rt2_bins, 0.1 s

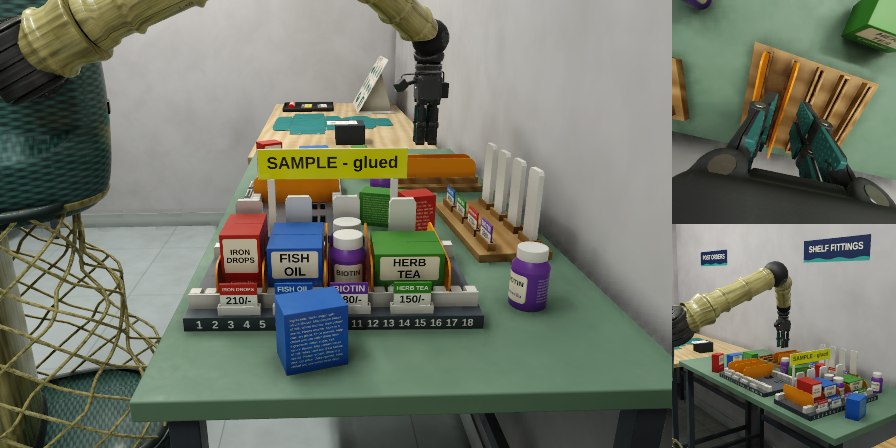R 922 -180 125, -1 0 -100, 34 94 0, 28. Base. Camera 223 -1395 384, 33 88 -33, 93 -36 -1

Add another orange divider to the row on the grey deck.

0 128 128 127 128 128 128 191 128 128 128
